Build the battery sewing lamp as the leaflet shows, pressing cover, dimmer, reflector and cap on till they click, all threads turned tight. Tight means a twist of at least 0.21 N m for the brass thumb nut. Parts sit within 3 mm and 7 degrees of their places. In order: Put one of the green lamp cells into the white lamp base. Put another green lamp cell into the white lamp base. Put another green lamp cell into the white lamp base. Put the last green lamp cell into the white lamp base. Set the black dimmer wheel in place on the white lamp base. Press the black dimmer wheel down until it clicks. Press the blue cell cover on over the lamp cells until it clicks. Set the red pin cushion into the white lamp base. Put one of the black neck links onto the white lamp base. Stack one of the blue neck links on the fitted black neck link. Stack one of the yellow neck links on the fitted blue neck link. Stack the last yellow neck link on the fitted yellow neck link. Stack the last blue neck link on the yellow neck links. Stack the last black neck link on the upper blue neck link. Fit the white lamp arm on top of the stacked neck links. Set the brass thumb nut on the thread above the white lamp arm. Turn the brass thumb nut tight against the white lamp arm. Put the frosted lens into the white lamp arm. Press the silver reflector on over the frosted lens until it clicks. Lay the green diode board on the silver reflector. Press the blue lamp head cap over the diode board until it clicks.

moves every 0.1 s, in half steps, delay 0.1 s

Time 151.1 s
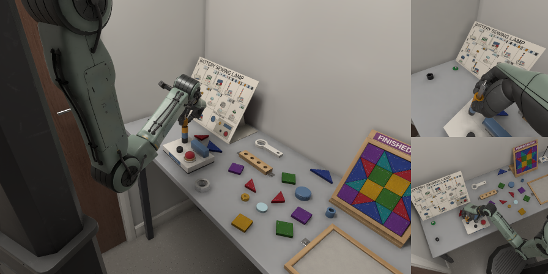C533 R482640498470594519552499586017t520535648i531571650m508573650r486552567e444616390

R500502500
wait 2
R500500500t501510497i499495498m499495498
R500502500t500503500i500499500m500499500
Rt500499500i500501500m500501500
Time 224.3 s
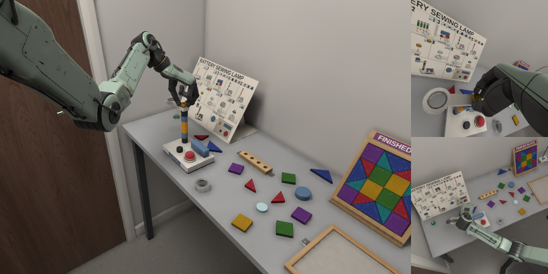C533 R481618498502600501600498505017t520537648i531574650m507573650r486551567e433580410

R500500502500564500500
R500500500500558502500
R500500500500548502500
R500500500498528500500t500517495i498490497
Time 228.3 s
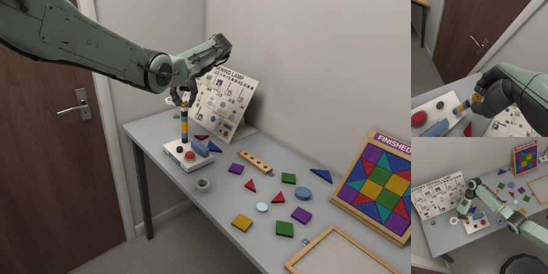C533 R482618498498600501407497538028t519533649i531580650m508580650r487548580e467556419

R500500500
hold
Rt500501500i500497500m500498500
R500500500500502500500t500505500i500494500m500494500
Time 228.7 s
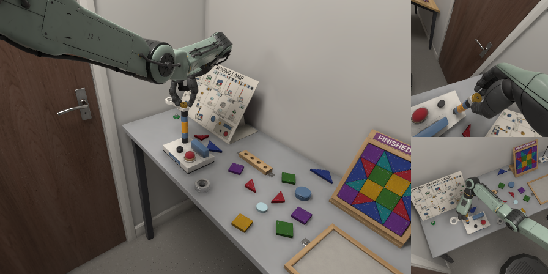C533 R482618498498600501406498533028t519533649i531580650m508580650r487548580e467553421

R500500500500504500500i500493500
R500500500500506500500t500505500i500493500m500494500
R500500500502510500500t500499500i500493500m500499499
R500500500500522500500t501506499i499496499m500496498
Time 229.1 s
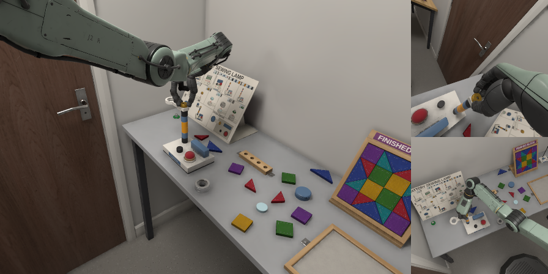C533 R482618498498600501407498536020t519535649i531574651m508576651r487548580e467555420

R500502500500538500500t501513496i498495497m500493496r500500497
R500502498500546500500t502520494i498493496m500491496r500500496
R500500498500554500500i498492497
R500500500500560500500i498491497r500500496
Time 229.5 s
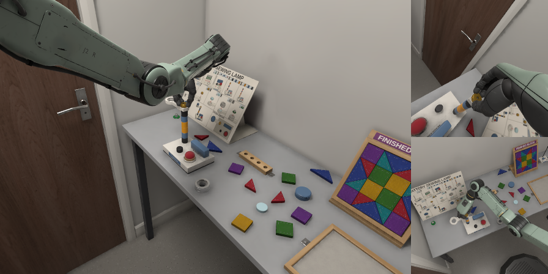C533 R482618498498600501422498563017t519537648i531573650m508574650r487548576e461570409

R498500500502564500500t503517495m499491497
R498500500500568500500r500500497
R498500500500572500500r500501497
R498500500500572498500
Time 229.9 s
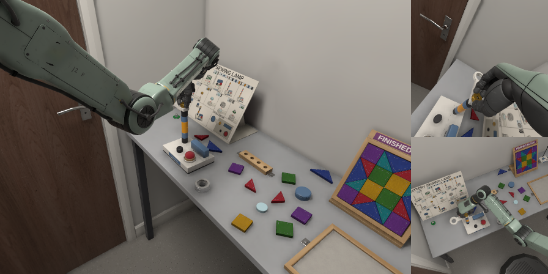C533 R482618498498600502456497590017t519537648i531573650m508574650r487548573e455580401

R498500500500570498500r500501497
R500500500500568500500
R500500500500566500500r500501497
R500500500500566500500
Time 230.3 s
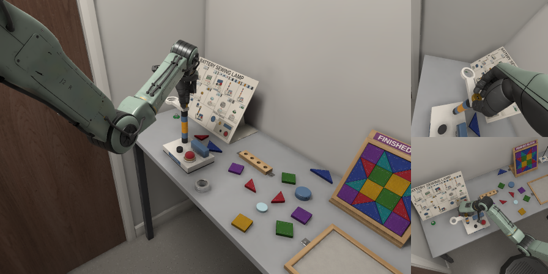C533 R481618498500600503516497599017t519537648i531573650m507574650r486550569e443589393

R500500500500568500500
R498500500498568500500m500492497r500502499
R498500500498568500500
R500500500500570500500
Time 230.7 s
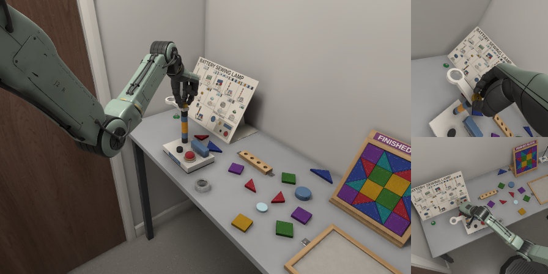C533 R481618498501600502558497582017t519537648i531573650m507574650r486551567e438590394

R500500500500572500500
R500500500498570500500
R500500500498570500500
R500500500498572500500
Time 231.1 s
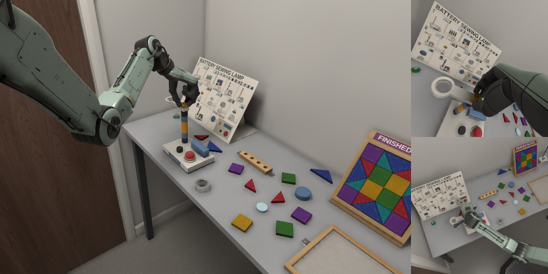C533 R481618498502600502592498540017t519537648i531573650m508574650r486552567e434586401

R500500500498572500500
R500500500498570500500
R500500500500568500500
R500500500500562500500
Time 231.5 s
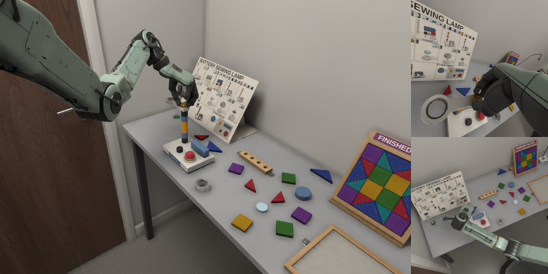C533 R481618498503600500599497486017t519537648i531573650m508574650r486552567e433576415

R500500500500554502500
R500500500500536502500
R500500500500514500500
hold
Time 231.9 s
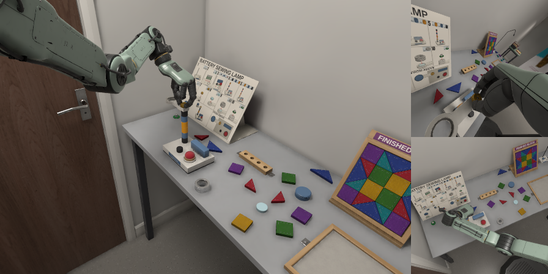C533 R481618498502600499586497448017t519537648i531573650m508574650r486552567e435563427

R499498498500500500500
hold
R500500500t501516495m500493497
Rt500507498i499496499m500497499
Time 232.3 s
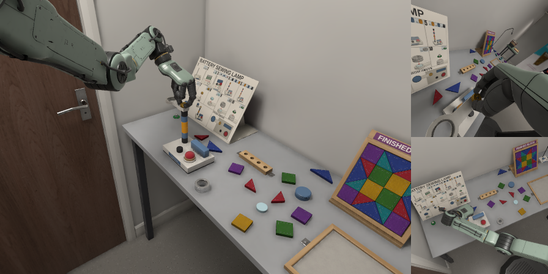C533 R481618498503600499585497447017t520537648i531573650m508574650r486552567e435562427

R500500500500496500500t500499500i500501500m500500501
R500500500500492500500m500501500
R499500498500488500500i500501500
R498500500500470500500t500499500i500501500m500501499
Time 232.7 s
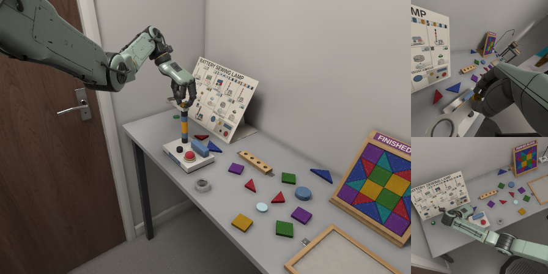C533 R481618498502600499587497451020t520535649i531575650m508575650r486552567e435565426

R500500500500452500500t500498500i500502500m500502500
R500500498502440500500t500496500i500504500m500504500
R500500498502434500500t500496500m500504500
R500500498500432500500t500499500r500499503
